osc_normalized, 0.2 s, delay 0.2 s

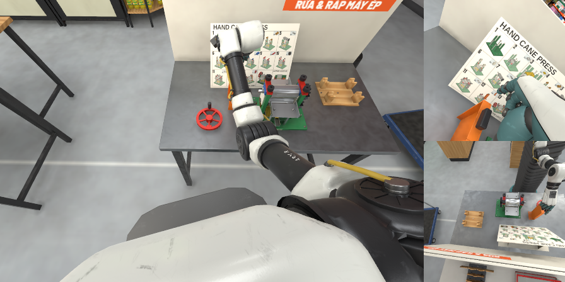R 641 -269 226, 0 0 -100, 97 -24 0, 72, tips 15 -12 123, 15 106 124, 6 43 74, -10 40 66, -22 39 59. Base. Camera 57 -19 733, 47 -12 -87, -25 -97 0

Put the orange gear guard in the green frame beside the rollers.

[0.004, 0.002, -0.098, 0.000, 0.000, 0.000, -0.50, 0.000, 0.000, 0.000, 0.000, 0.000, 0.000, 0.000, 0.000, 0.000, 0.000, 0.000, 0.000, 0.000, 0.000, 0.000, 0.000, 0.000, 0.000]
